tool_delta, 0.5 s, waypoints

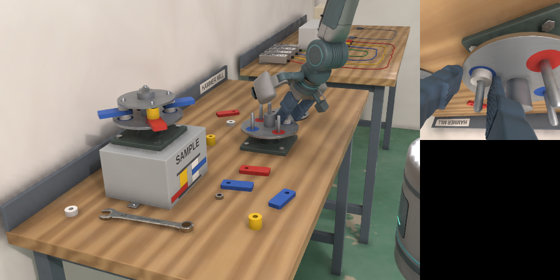R 182 456 1223, -35 80 48, -88 -10 -47, 37. Camera 530, -2 39 92, 100 4 0

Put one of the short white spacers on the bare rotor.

R475505466499501501500
